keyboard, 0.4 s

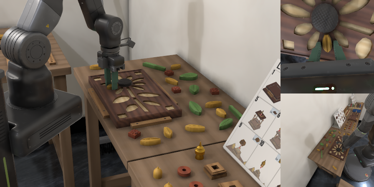R -106 639 1396, 0 100 0, 62 0 -78, 31. Camera 679, 0 44 90, 100 0 0

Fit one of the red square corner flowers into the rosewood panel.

> d9 r28 w7
